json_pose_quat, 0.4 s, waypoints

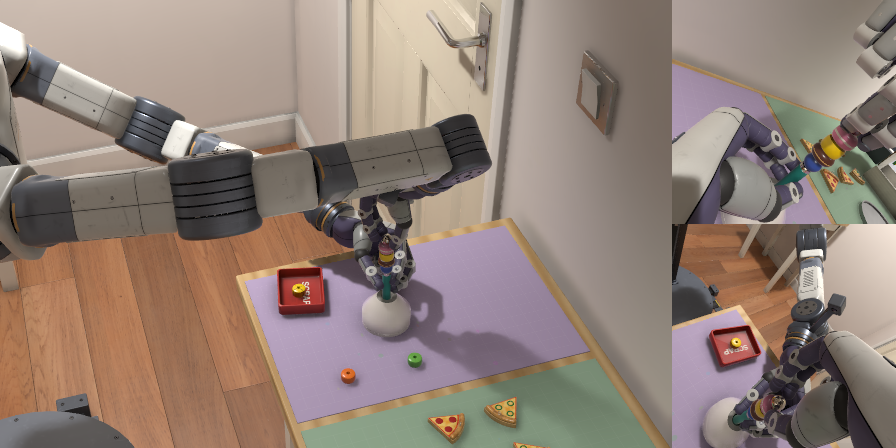R 597 -267 967, 0 0 -100, -43 90 0, 17, tips 15 31 124, 24 62 126, 6 63 125, -10 40 66, -21 39 60. L 602 -263 876, -20 -96 -21, -98 20 -1, 6, tips 16 -35 125, 25 -55 126, 6 -56 125, -10 -43 56, -22 -42 51. Camera 179 -1392 1973, 23 74 -63, 95 -30 -1
{"right": {"position": [0.597, -0.267, 0.967], "rotation": [0.000, -0.218, 0.976, 0.001], "gripper": 0.017, "thumb": [0.015, 0.031, 0.124], "index": [0.024, 0.062, 0.126], "middle": [0.006, 0.063, 0.125], "ring": [-0.010, 0.040, 0.066], "little": [-0.021, 0.039, 0.060]}, "left": {"position": [0.602, -0.263, 0.876], "rotation": [0.486, 0.490, -0.603, 0.399], "gripper": 0.006, "thumb": [0.016, -0.035, 0.125], "index": [0.025, -0.055, 0.126], "middle": [0.006, -0.056, 0.125], "ring": [-0.010, -0.043, 0.056], "little": [-0.022, -0.042, 0.051]}}

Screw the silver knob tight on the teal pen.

{"right": {"position": [0.598, -0.267, 0.967], "rotation": [0.000, -0.036, 0.999, 0.001], "gripper": 0.000, "thumb": [0.015, 0.035, 0.124], "index": [0.024, 0.052, 0.126], "middle": [0.006, 0.055, 0.125]}, "left": {"gripper": 0.000, "thumb": [0.018, -0.053, 0.119], "index": [0.022, -0.044, 0.121], "middle": [0.006, -0.051, 0.123], "ring": [-0.011, -0.043, 0.056]}}
